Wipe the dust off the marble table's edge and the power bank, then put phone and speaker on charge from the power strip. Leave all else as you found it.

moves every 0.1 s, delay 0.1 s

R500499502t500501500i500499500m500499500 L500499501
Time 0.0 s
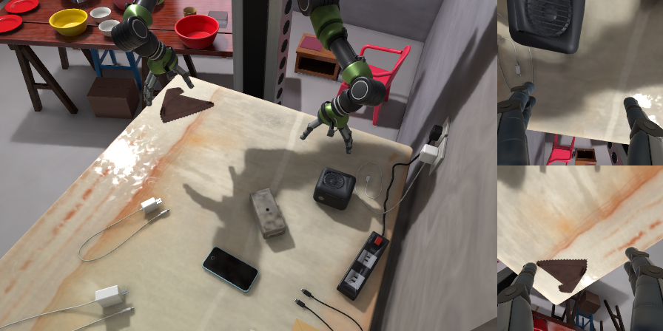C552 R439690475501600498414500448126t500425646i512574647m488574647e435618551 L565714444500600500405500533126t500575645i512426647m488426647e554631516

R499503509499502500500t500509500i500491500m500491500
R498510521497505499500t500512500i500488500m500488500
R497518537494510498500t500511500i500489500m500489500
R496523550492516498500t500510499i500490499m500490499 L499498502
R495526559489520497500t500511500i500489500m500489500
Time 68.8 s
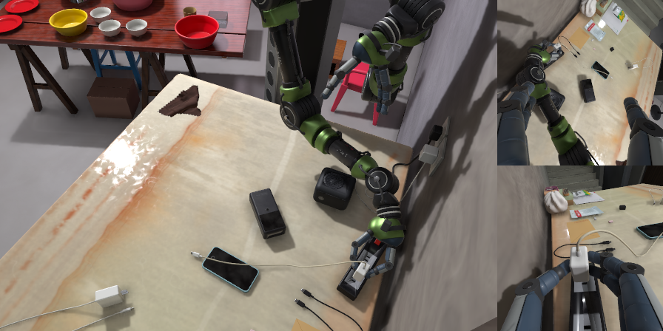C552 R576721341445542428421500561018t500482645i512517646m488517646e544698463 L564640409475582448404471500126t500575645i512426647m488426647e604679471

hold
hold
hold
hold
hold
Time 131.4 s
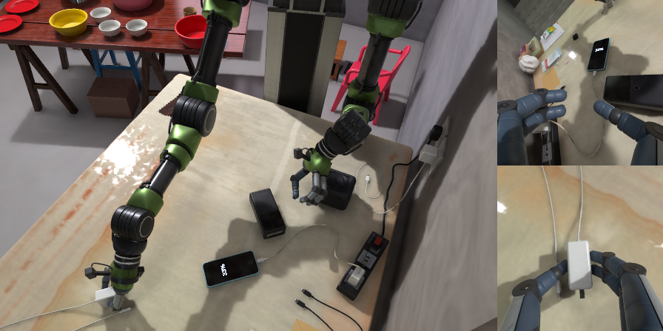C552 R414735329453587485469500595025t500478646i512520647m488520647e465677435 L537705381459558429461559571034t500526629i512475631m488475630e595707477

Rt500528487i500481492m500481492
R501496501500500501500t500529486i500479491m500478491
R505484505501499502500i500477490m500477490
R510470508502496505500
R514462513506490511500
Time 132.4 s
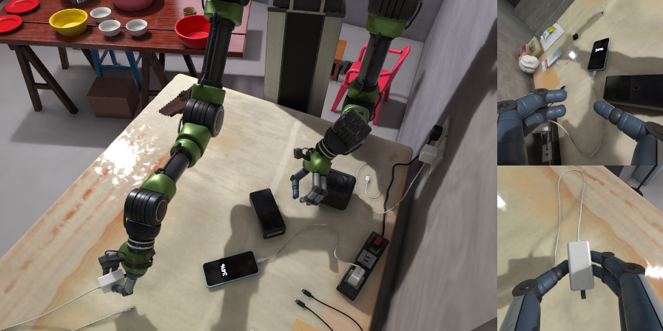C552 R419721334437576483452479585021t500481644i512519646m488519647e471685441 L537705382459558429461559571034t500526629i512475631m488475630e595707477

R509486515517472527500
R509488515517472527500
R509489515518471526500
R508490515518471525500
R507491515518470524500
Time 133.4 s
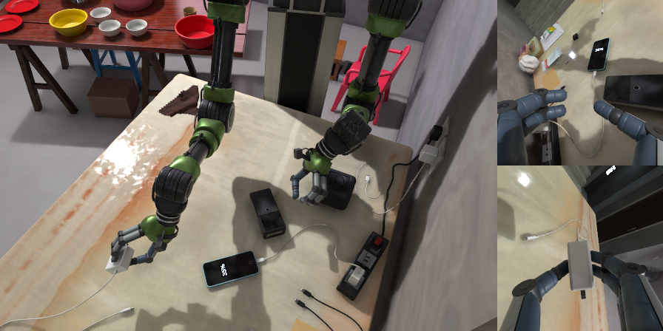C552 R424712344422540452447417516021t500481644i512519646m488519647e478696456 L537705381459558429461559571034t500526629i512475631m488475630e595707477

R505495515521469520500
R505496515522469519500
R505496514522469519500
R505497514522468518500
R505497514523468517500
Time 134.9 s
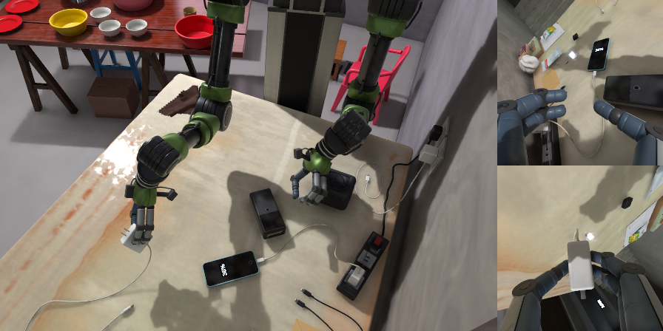C552 R431711359483574435556453432021t500481644i512519646m488519647e475697458 L537705381459558429461559571034t500526629i512475631m488475630e595707477

R505503512530470507500
R505504511531471506500
R506506511532471504500
R506506510532472503500
R505507511532472503500
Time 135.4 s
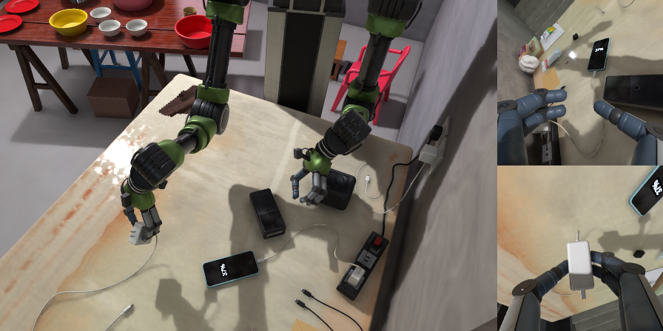C552 R433713364497594466584484448021t500481644i512519646m488519647e473692450 L537705381459558429461559571034t500526629i512475631m488475630e595707477

R505509511533473502500
R506511510534474501500
R506513510534475499500
R506514509534475498500
R505516509532477497500
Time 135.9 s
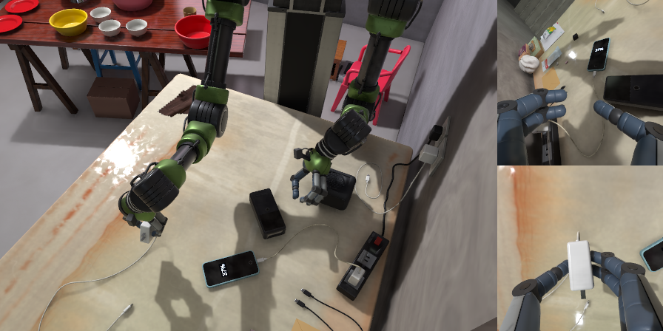C552 R436718368500599511598502479021t500481644i512519646m488519647e473684440 L537705381459558429461559571034t500526629i512475631m488475630e595707477

R505517508530480497500
R504521508523485498500
R504524507516489499500
R503524506
R502522505
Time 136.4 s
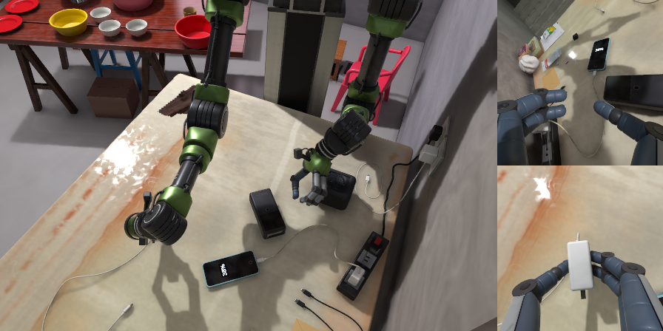C552 R437726372496588547600501506021t500481644i512519646m488519647e474677432 L537705381459558429461559571034t500526629i512475631m488475630e595707477

R501519503
R501517502
R501512501
hold
hold
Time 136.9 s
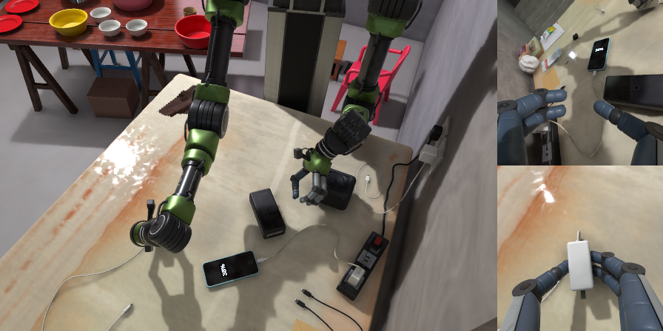C552 R438734373495587550600501509021t500481644i512519646m488519647e475677432 L537705382459558429461559571034t500526629i512475631m488475630e595707477

hold
R500499501i500476489m500476489
hold
R500499501500500499500
hold
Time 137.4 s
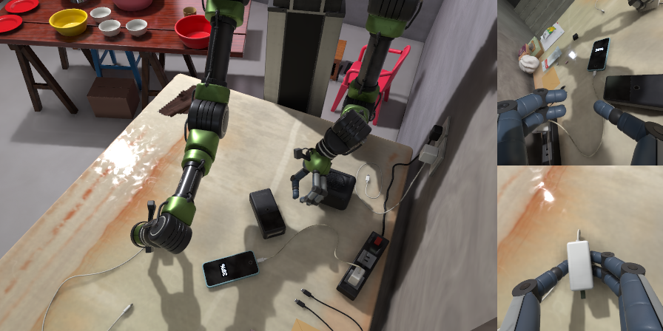C552 R438734373495587549600501508021t500480644i512519646m488519646e475677432 L537705381459558429461559571034t500526629i512475631m488475630e595707477

Rt500514496i500488496m500487496
R500499501500500500500t500501500i500499500m500500501
Rt500499500i500501500m500502500
Rt500498500i500503500m500503500
Rt500497499i500503499m500503499
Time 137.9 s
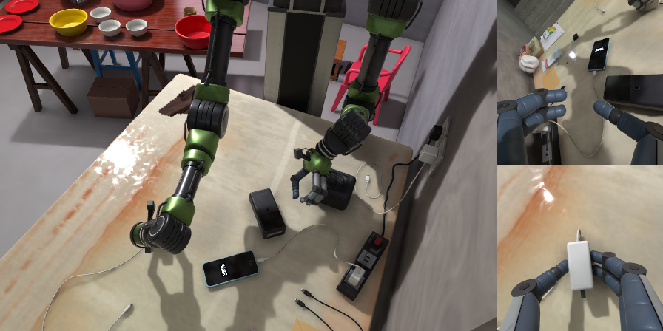C552 R438734373496587550600500509026t500478645i512521647m488521647e475676431 L537705381459558429461559571034t500526629i512475631m488475630e595707477

Rt500492500i500508500m500508500
Rt500487500i500512500m500512499
Rt500490501m500510500
hold
hold
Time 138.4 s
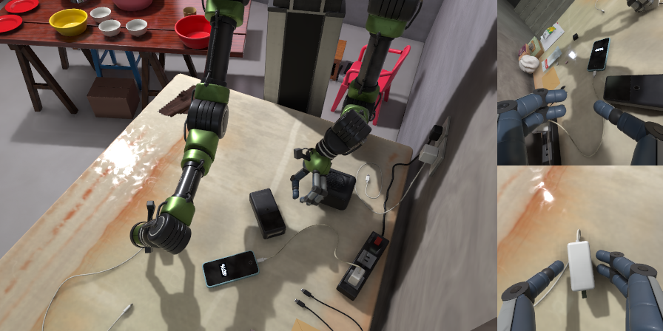C552 R437734373496587550600500508049t500466645i512532646m488533647e475676431 L537705381459558429461559571034t500526629i512475631m488475630e595707477

R501494498t500499500
R501484493
R502472489
R502462487
R502457488
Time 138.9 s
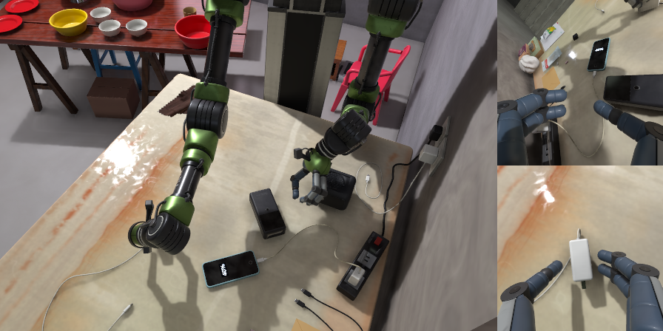C552 R438729371496587550600500509051t500465645i512534646m488534647e474674430 L537705381459558429461559571034t500526629i512475631m488475630e595707477

R502458490
R502467493
R501479497
hold
hold
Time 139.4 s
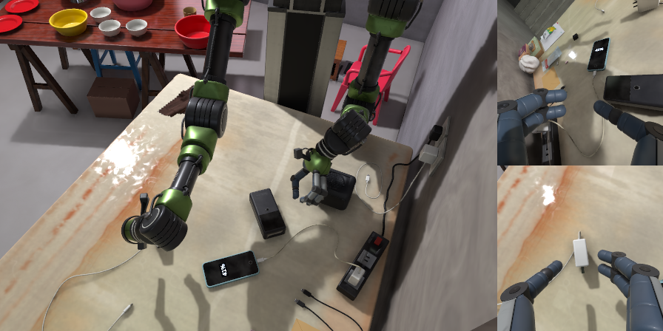C552 R438716367496587549600500508051t500465645i512534646m488534647e474670426 L537705381459558429461559571034t500526629i512475631m488475630e595707477

hold
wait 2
Lt500506506i500495506m500495506
Lt500521515i500480514m500480515
Lt500538516i500463516m500463516
Lt500538510i500459509m500459509
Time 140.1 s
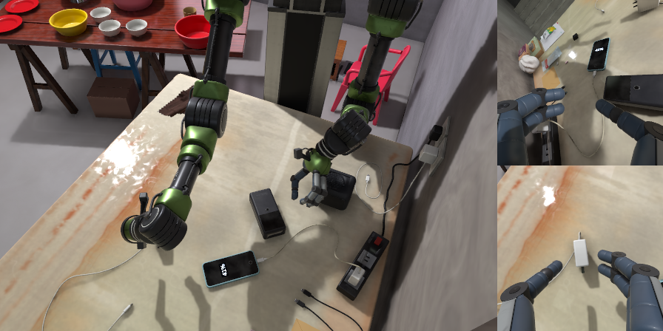C552 R438716367496587550600500508051t500465645i512534646m488534647e474670426 L537705381459558429461559571048t500533636i512468637m488468637e595707477

Lt500525503m500472502
Lt500512500i500486499m500486499
Lt500507499
Lt500504499
Lt500497499i500505500m500505500
L501498501503497502500t500489500i500512500m500512500
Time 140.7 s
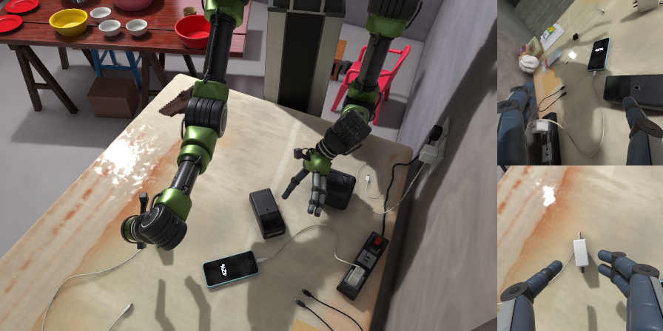C552 R438716367496587550600500508051t500465645i512534646m488534647e474670426 L537705381459558429461559571126t500574646i512426646m488426646e595707477

L501497502508493503500t500488500i500512500m500512500
L501496502513487506500t500489500i500511500m500511500
L501495502518483507500t500489500i500511500m500511500
L500495503522479509500t500489500i500511500m500511500
L501495503525476511500t500489500i500511500m500511500
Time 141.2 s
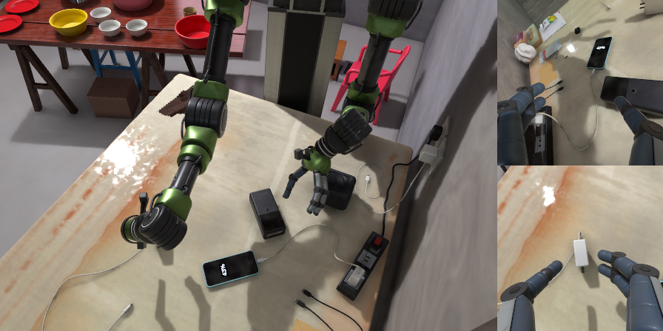C552 R438716367496587550600500508051t500465645i512534646m488534647e474670426 L537705382464564432450548572099t500559646i512442647m488442647e594707474

L501495503527474511500t500489500i500511500m500511500
R501499501 L501494502527474511500t500489500i500511500m500512500
L501494502525476511500t500489500i500511500m500512500
L502495503522479510500t500494500i500506500m500505500
L502496503517483508500t500495499i500504499m500503499
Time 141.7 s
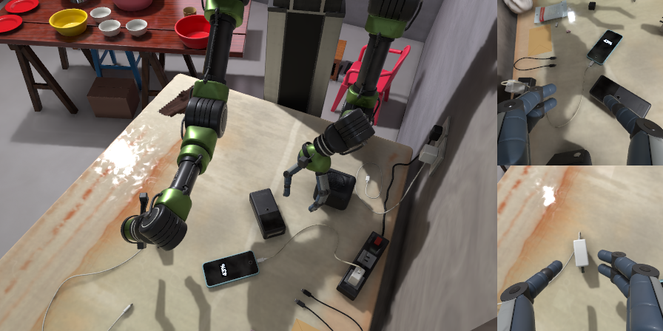C552 R438716367496587550600500508051t500465645i512534646m488534647e474670426 L537703383474581447422515561066t500542646i512459647m488460647e591706467

L501496503513488506500i500503500m500503500
L501497502508493503500t500496499i500503499m500504499
Lt500490498i500508499m500509499
Lt500497500i500502500m500502500
Lt500492499i500507500m500506500
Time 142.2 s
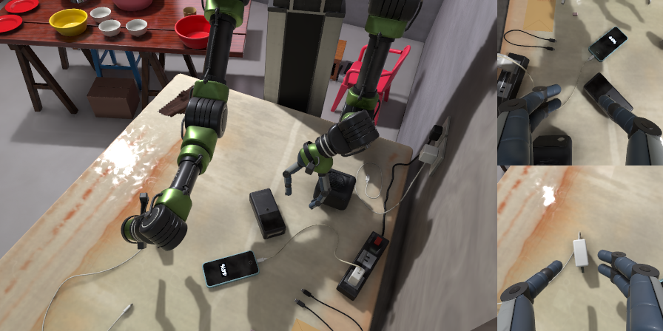C552 R438716367496587550600500508051t500465645i512534646m488534647e474670426 L538702384476588458413499549052t500535645i512465646m488466646e590705463

Lt500504501i500499501m500498501
hold
Lt500505501
Li500498500
hold
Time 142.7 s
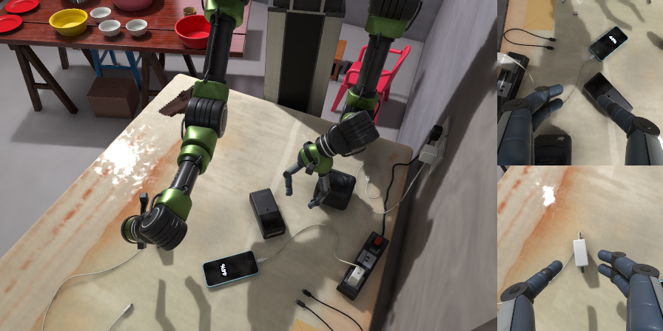C552 R438716367496587550600500508051t500465645i512534646m488534647e474670426 L538702384476588459413499549050t500534645i512467647m488467647e590705463

L501499500
hold
hold
L501500501
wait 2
B500500498
B499499491
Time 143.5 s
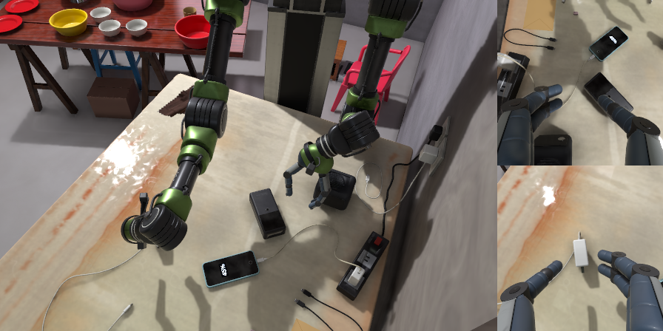C552 R438716367496587550600500508051t500465645i512534646m488534647e474670426 L538702383476588458413499549052t500535645i512466647m488467647e590705463

R500499501 B498498480
B497498470
B496497460
B495496451
B495495444
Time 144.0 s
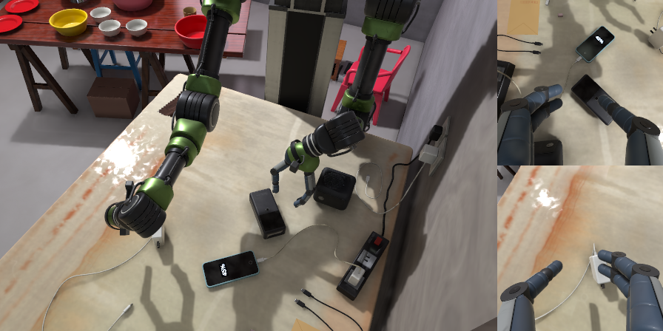C552 R425716378500587550600500500052t500465645i512534646m488534647e466670434 L526702386472588461417499556052t500535645i512466647m488467647e585705461

B494495437
B493495430
B492494425
B492494423
B492494421
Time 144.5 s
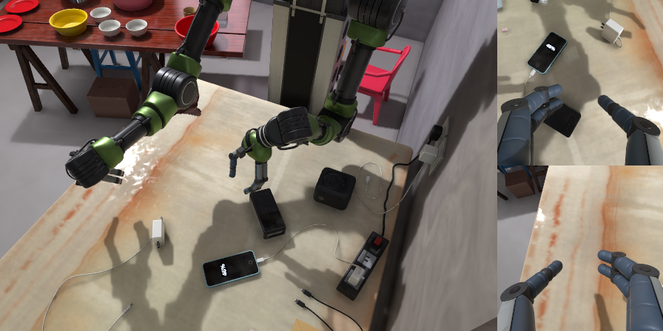C552 R394716416512587548597500475052t500465645i512534646m488534647e448670460 L494702399463588469434499575052t500535645i512466647m488467647e570705457

B492494420
B492494421
B493494424
B493494427
B493495432
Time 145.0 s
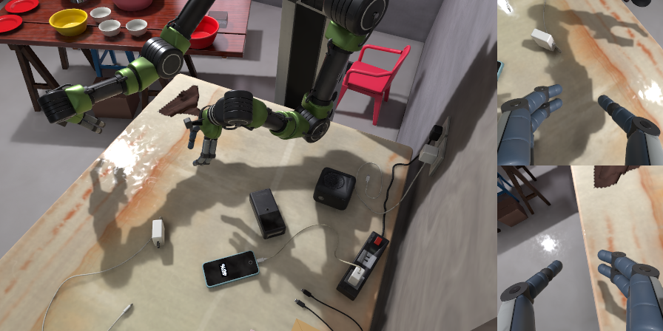C552 R370716470526587542585500448052t500465645i512534646m488534647e435670496 L461702424456588481459499591052t500535645i512466647m488467647e550705457

B494496439
B495496447
B495496455
B496497464
B498498473
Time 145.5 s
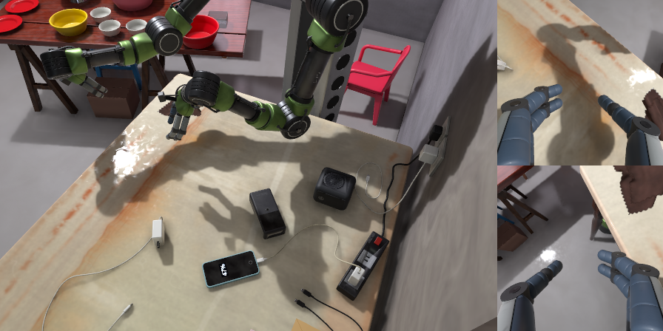C552 R364716510534587536573500431052t500465645i512534646m488534647e432670524 L443702447453588490478499598052t500535645i512466647m488467647e537705461

B499499484
B499499494
hold
hold
hold
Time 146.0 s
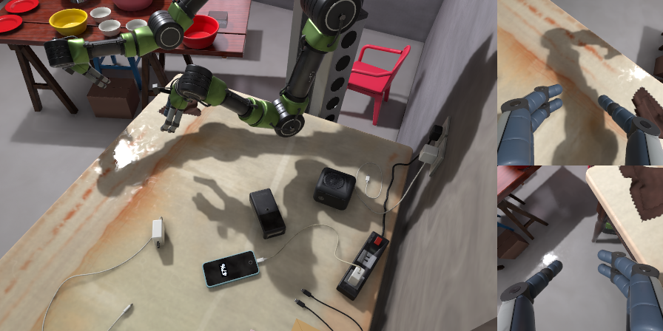C552 R364716524537587534568500426052t500465645i512534646m488534647e433670532 L438702455452588494485499599052t500535645i512466647m488467647e533705463

hold
R501500500 L501500500
R501505500e499503499 L501505500e499505499
R501513500e499512499 L501513500e499514499
R501522501e499521499 L501523500e500522500
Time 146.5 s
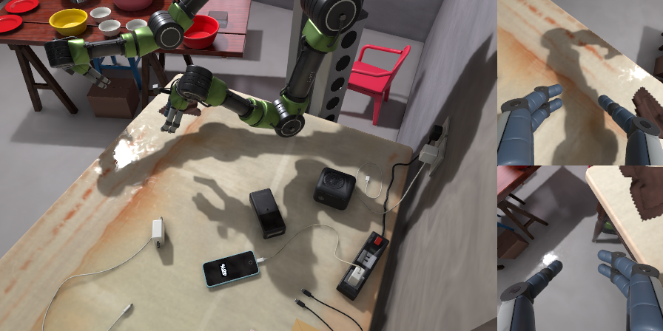C552 R364717524537587534568500426052t500465645i512534646m488534647e433670531 L438703455452588494485499599052t500535645i512466647m488467647e533705463

R501530501e499525499 L501531500e501527500
R501532501e499526499 L501533500e502529501
R501532500e499526499 L501532501e501529500
R502528500e499527499 L501529501e499529500
R502522500e499527499 L501523501e495528498
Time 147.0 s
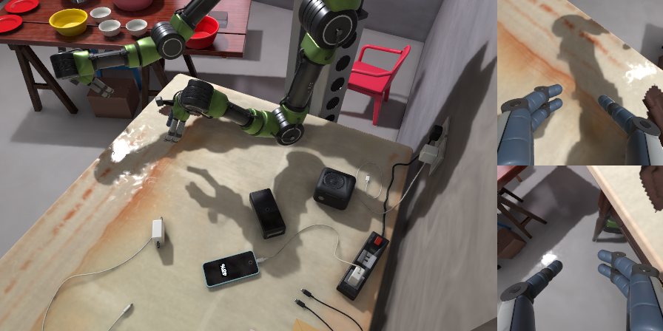C552 R364729524537587534568500427052t500465645i512534646m488534647e432680532 L438715455452588494485499599052t500535645i512466647m488467647e534715463

R502513500e499519499 Le495520498
R501506500
L501501500
R501500501
hold
hold
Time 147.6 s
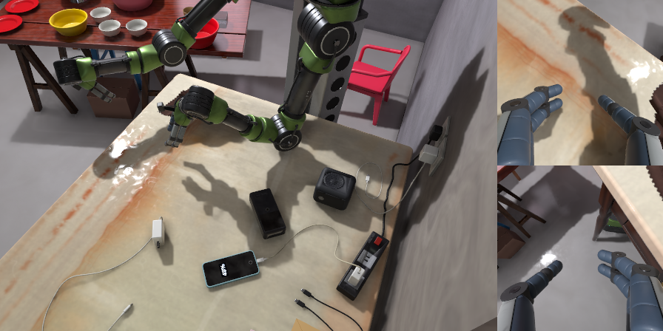C552 R364733524537587534568500426052t500465645i512534646m488534647e433687531 L438720455452588494485499599052t500535645i512466647m488467647e533723463

R501485492499500501500 L498497489499494499500
R501471481498499503500 L496493477499488497500
R498458465496497508500 L493486462498479495500
R496455452494496511500 L491480451497472494500
R494454443492495514500 L491475445496465494500
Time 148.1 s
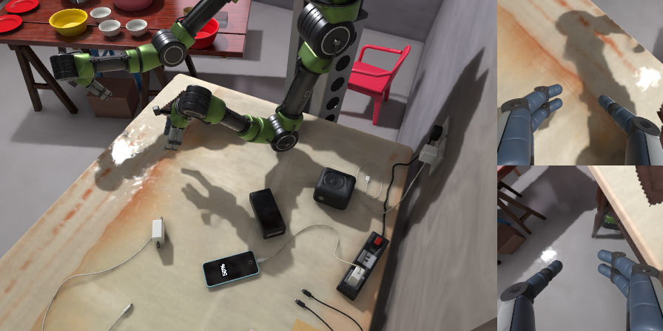C552 R363725517532589532569501428052t500465645i512534646m488534647e433686529 L437717447457589486471501596052t500535645i512466647m488467647e530722461

R495455439490495516500 L491472442495461495500
R498456437489495516500 L493472443494459497500
R502457436488495516500 L495474444493458498500
R506456436487494515500 L498478445491458500500
R510456437486494514500 L499482446490458502500
